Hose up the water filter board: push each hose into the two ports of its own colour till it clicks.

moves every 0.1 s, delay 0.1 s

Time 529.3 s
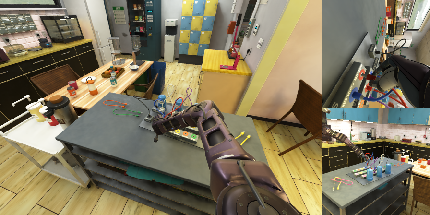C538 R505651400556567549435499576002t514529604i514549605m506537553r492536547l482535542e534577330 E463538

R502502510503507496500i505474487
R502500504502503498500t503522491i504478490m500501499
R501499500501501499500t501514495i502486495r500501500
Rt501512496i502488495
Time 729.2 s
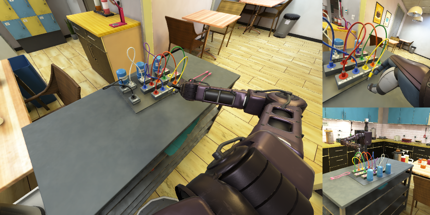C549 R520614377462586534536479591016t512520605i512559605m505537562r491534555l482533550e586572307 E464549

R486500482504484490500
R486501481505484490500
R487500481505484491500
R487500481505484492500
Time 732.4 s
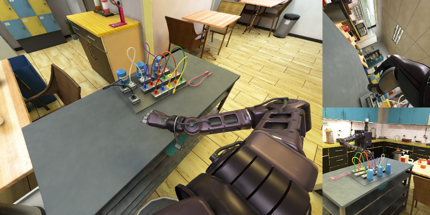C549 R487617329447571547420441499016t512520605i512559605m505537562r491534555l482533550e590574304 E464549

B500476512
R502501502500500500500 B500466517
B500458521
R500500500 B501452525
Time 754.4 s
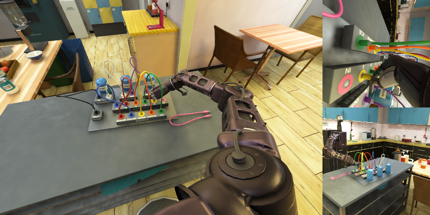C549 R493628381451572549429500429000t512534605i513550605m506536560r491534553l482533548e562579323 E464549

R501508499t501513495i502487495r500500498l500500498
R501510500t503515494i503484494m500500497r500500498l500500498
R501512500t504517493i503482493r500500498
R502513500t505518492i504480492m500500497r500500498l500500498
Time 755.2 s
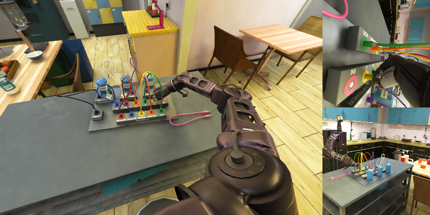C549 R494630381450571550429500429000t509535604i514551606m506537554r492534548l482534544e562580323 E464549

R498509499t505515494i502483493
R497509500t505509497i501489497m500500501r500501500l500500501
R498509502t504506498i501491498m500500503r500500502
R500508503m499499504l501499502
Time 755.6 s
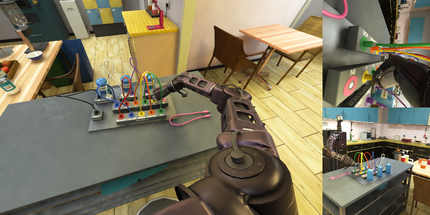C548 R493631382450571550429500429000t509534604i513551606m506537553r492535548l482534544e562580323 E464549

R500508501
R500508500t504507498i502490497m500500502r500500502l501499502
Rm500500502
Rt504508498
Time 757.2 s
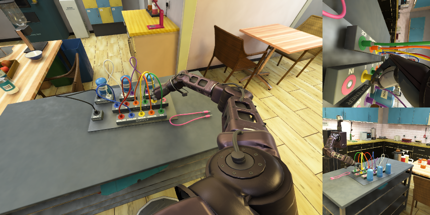C549 R494630381451572549429500429000t512534605i514550606m505537557r492535551l482534546e563579322 E464549

Rt502519492i502482492m500501499
Rt503520492i503481492m500501498r500501499
Rt503521491i504480491l500501499
hold
Rt503519492i504481492
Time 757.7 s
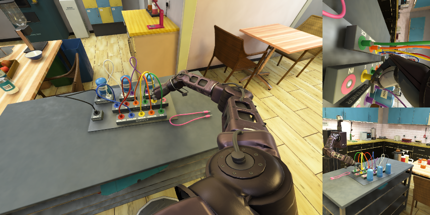C549 R494629381451572549429501429000t512534605i513549606m505538555r492536549l482535544e563579322 E464549

Rt502506496i502491496m500500502r500499502l500500501
Rt501493499i500503499m500498504r500499503l501498503
Rt500488500i499508500m500499507r500498506l501498506
Rt499487500i499509500
Rt499491501m500500504
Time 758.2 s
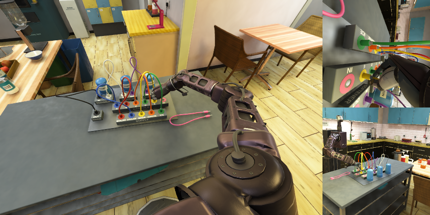C549 R494629381451572550429500429002t513529604i513552605m505536558r492534552l482533547e563579322 E464549

Rt500497500i500502500l500500501
Rm500500501
R501498497t500499500i500501500
R504494495
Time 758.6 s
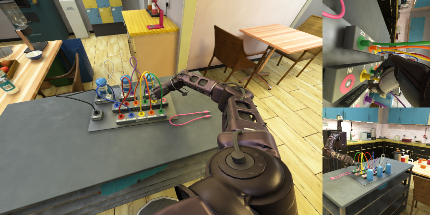C549 R494629381451572549429500429013t512521604i513558605m505536562r492533555l482533550e563579322 E464549

R511489494
R519484495
R527481498
R534481503
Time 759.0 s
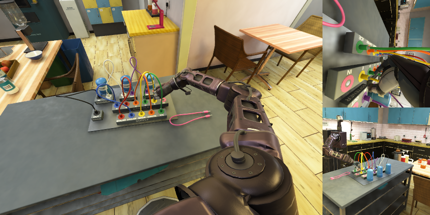C549 R498625379451572550429501429015t512520605i513559605m505536563r492533555l482533550e568576321 E464549

R539483505
R541484505
R538486505
R531489504
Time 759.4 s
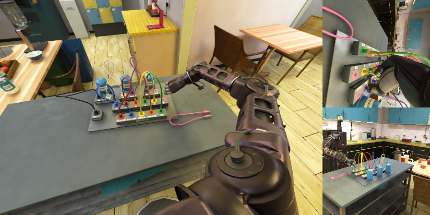C549 R514617381451572550429501429015t512520605i513559605m505536563r492533555l482533550e575571318 E464549

R521493502
R509496500
hold
hold
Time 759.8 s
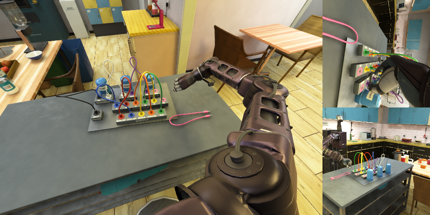C549 R524614382451572549429500429015t512520605i513559605m505536563r492533555l482533550e577568316 E464549

hold
hold
R499501499
R498501499
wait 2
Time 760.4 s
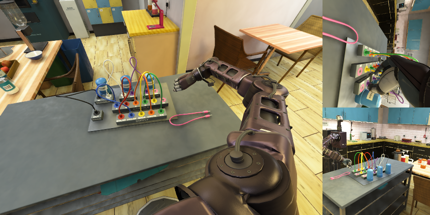C549 R524615382451572549429500429015t512520605i513559605m505536563r492533555l482533550e577568316 E464549

hold
R499495499
R499490499
R500483499
R500477499
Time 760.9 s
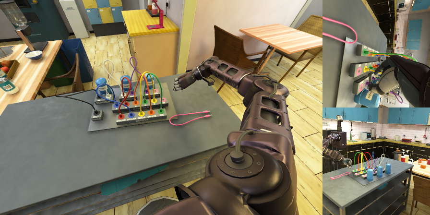C549 R524612382451572549429500429015t512520605i513559605m505536563r492533555l482533550e578567316 E464549

R499475499
R499478499
R499486499
hold
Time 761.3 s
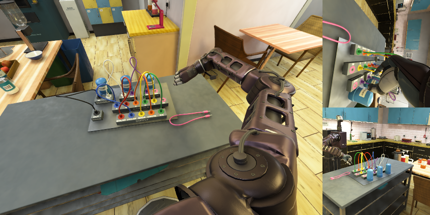C549 R524603382451572549429501429015t512520605i513559605m505536563r492533555l482533550e579564316 E464549

hold
hold
B502504495
B508515482
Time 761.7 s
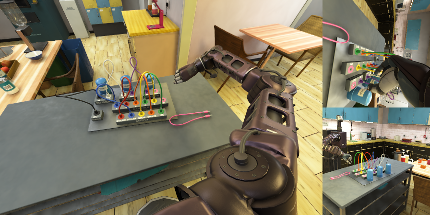C549 R523602382451572549429500429015t512520605i513559605m505536563r492533555l482533550e579564316 E464549

B516528465
B521537454
B522539452
B517531462
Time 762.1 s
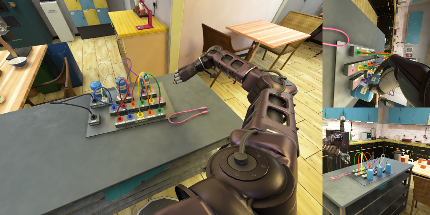C549 R523602382451572550429501429015t512520605i513559605m505536563r492533555l482533550e579564318 E464549

B510517478
hold
hold
hold
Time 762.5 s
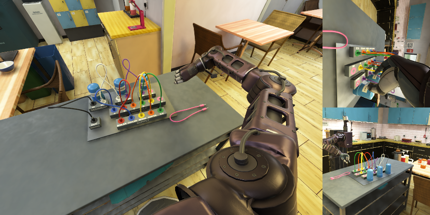C549 R524602383451572549429500429015t512520605i513559605m505536563r492533555l482533550e580564316 E464549

R498498497
hold
hold
hold
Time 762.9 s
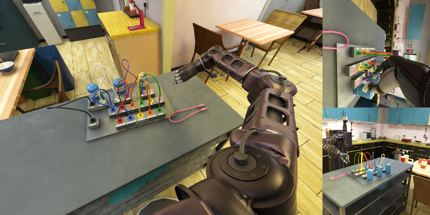C549 R524602382451572549429501429015t512520605i513559605m505536563r492533555l482533550e579564316 E464549

hold
hold
hold
R502501498500505500500
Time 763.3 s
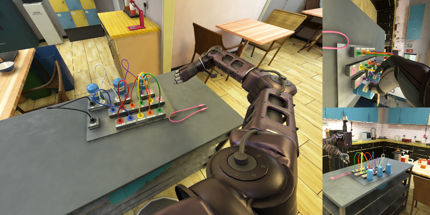C549 R524602382451572549429500429015t512520605i513559605m505536563r492533555l482533550e579564316 E464549

R505503497500510500500
R508506495500514500500
R510507494501517500500
R512508494501518501500
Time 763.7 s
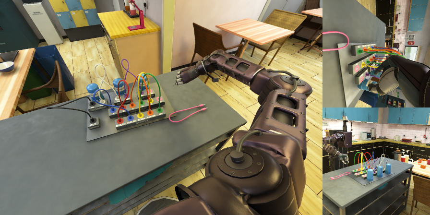C549 R526604381460572556419501441015t512520605i513559605m505536563r492533555l482533550e584562312 E464549

R514509493500519501500
R515511493500519500500
R516511493501519500500
R517511494501519500500
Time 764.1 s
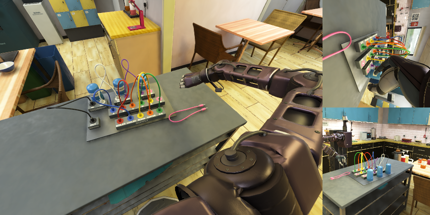C549 R533609379476571566406500466015t512520605i513559605m505536563r492533555l482533550e591554305 E464549

R519512493500519500500
R520513493500519500500
R521514493501518500500
R521514493501519500500
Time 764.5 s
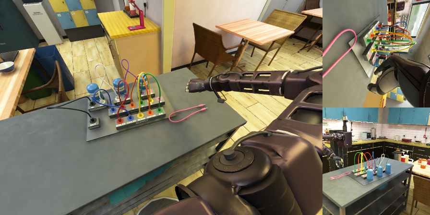C549 R543614377495571570400500493015t512520605i513559605m505536563r492533555l482533550e595548300 E464549

R520513493500519500500
R518512494500519500500
R516511495500518499500
R514511495500518499500
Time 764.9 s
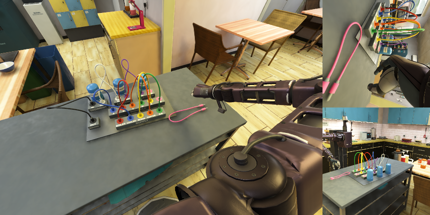C549 R552620374515571569402500521015t512520605i513559605m505536563r492533555l482533550e597549295 E464549

R512510495501519500500
R510509497501519500500
R508508497500519500500
R506508498500519499500
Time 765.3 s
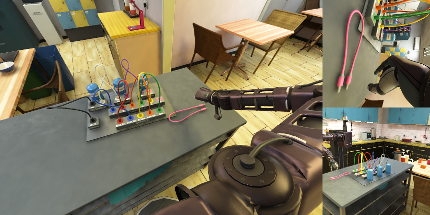C549 R558624372533570563412500547015t512520605i513559605m505536563r492533555l482533550e598551294 E464549

R505507499500519499500
R503506499500519500500
R502506500500519500500
R501506500501518499500
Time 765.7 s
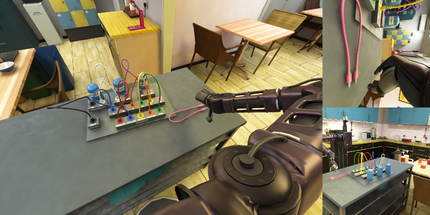C549 R561627371549570551428500569015t512520605i513559605m505536563r492533555l482533550e596553298 E464549

R501507500501519499500
R500508500500519499500
R500508501500518499500
R500511500500516499500
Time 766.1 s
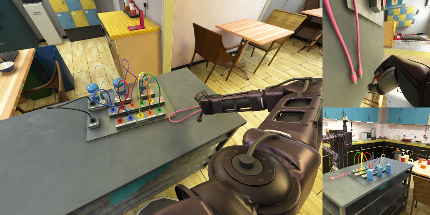C549 R562631371562569536449500586015t512520605i513559605m505536563r492533555l482533550e592557304 E464549

R501514500500513500500
R500514500500507500500
R500512499
R500507499
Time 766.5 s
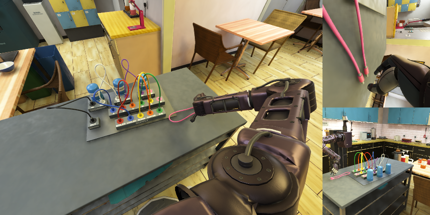C549 R563636371567569526463500593015t512520605i513559605m505536563r492533555l482533550e587562309 E464549

R499502499
hold
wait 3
R500499500
hold
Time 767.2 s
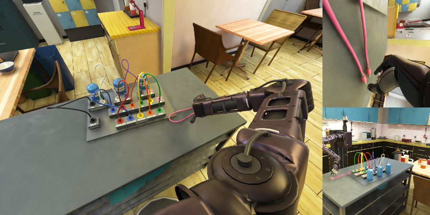C549 R563637371567569527463500593015t512520605i513559605m505536563r492533555l482533550e586563310 E464549

hold
R499499500
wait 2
R499503497t500504500i500498500
R500506495t501511498i501491498m500500498r500501499l500500499
R500510495t501505499i501496499m500500499r500501500l500500499
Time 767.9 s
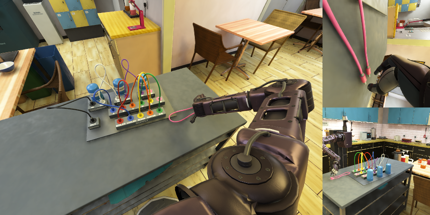C549 R563638371567569527463500593015t512520605i513559605m505536563r492533555l482533550e586563310 E464549

R500512495t500498500i500501500m499500500r500500501l500500501
R500511496m500500501l500500501
R500509497i499503501
R500507498
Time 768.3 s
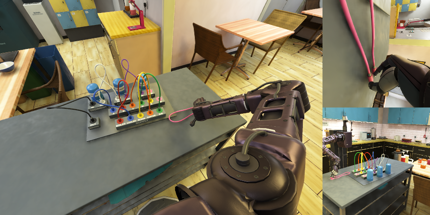C549 R563642369567569527463500593011t513523604i513556605m505536562r492534556l482533550e585564310 E464549

R500504498
hold
hold
hold
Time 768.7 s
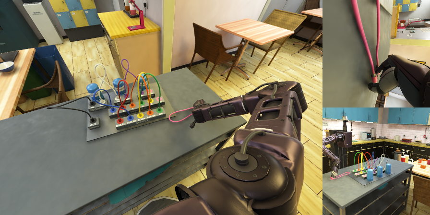C549 R563645369567569527463500593013t512521604i513557605m506536562r492534556l482533550e585565311 E464549

R499499500t500505500i500496500
R499499501
R498500502i500496500
R498500502t500504500i500496500
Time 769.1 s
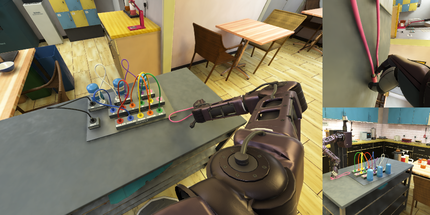C549 R563644369567569527463500593008t512525604i513554605m506536562r492534556l482533550e584566311 E464549

Rt500504500i500496500
R499498500i500496500
R499495499t501500500i500499500
R499491499t501507498i501492498m500500499r500500499l500500499
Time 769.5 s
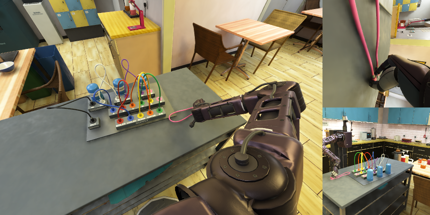C549 R563644370567569527463500593004t512528605i513552606m506536562r492534556l482533550e584566311 E464549

R499487499t502514495i503486495m500500497r500500497l500500498
R499484499t502519492i504482492l501500498
R499488499m500500497l501500498
Rt501519493i501482492m500500497r500500498l501500498
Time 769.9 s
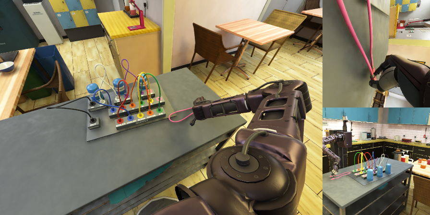C549 R563640369567569527463500593002t513529604i515550605m506536560r492534553l482533549e586563310 E464549

Rt503518494i499481492r500500498
Rt505517494m500500497r500500498l500500498
Ri503482493r500500498l500500498
hold
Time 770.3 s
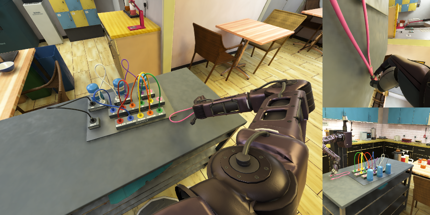C549 R563638369567569527463500593002t511529604i513550605m506537557r492534551l483533547e586563309 E464549

Rt504519493m500500498r500500498l500500498
hold
Rt503523490i504479490r500501498l500501499
Rt503526488i505475488m500501498l500501499
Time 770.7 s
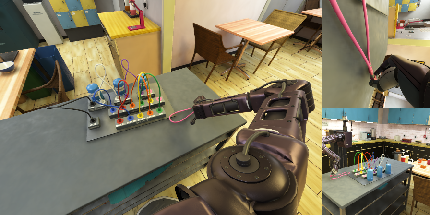C549 R563638369567569527463500593002t513529604i513550605m506537554r492533549l482533544e586563309 E464549

Rt503527487i505475487
Rt504527487i505474487r499501499l500501499
R499498500
R499492500
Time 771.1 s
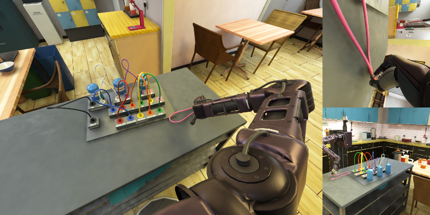C549 R563638369567569527463500593002t513530604i513550605m506538553r492535548l482534543e586563309 E464549

R498485501500500501500
R497479501498500505500
R497476502496501510500
R498477502495502514500
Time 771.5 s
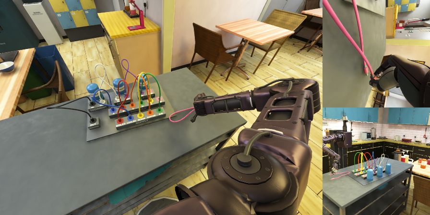C549 R562633370565572526463500593002t513530604i513550605m506538553r491535547l482535543e589560307 E464549

R499480503494502516500
R499481503493502517500
R498481503493502517500
R498480503494502517500
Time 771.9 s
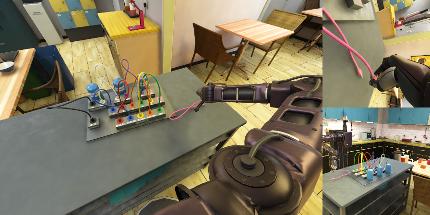C549 R561625371548586517466500594002t513530604i513550605m506538553r491535547l482535543e593555302 E464549

R498481502494501517500
R499481502494502518500
R499481503494502518500
R498481503494502518500
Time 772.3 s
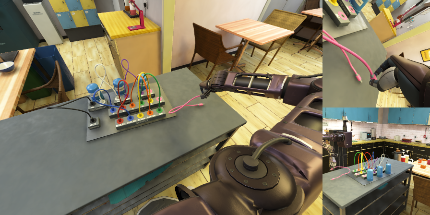C549 R560618372525597508468500595002t513530604i513550605m506538553r491535547l482535543e597551297 E464549

R498482503494502517500e504500494
R498483503494502517500e503502495
R499483503494502518500
R499483503495502518500
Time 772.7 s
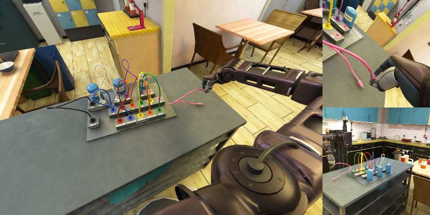C549 R559610373499600500471500596002t513530604i513550605m506538553r491535547l482535543e598551294 E464549

R499483503495502518500
R498482504495502518500
R498483504495501518500
R498483504495501518500
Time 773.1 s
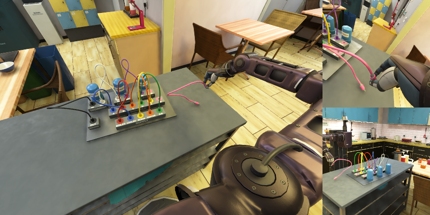C549 R558603375473596493473500596002t513530604i513550605m506538553r491535547l482535543e599551293 E464549

R499484503494502518500
R499483504495502518500
R499483504495502518500
R499484504495502518500
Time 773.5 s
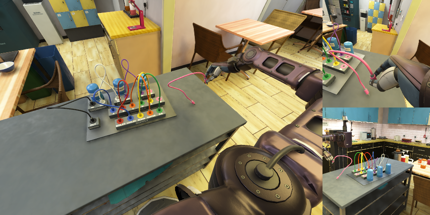C549 R557595377449585487476500597002t513530604i513550605m506538553r491535547l482535543e598552294 E464549

R498484505496502518500
R498482506497502517500
R496479509497502515500
R487474516498503509500
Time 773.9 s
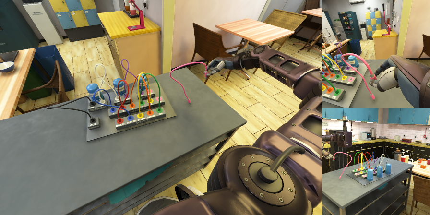C549 R557588379428568485478499598002t513530604i513550605m506538553r491535547l482535543e597553297 E464549

R478471523499505503500
R469475529500506500500
R465482531500506500500
R461488532500505500500
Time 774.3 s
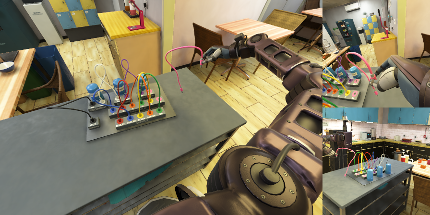C549 R549577388422562488484500599002t513530604i513550605m506538553r491535547l482535543e592554304 E464549

R462493530500505500500
R466496525501505500500t503526488r500501499
R475498518501504500500
R487499509
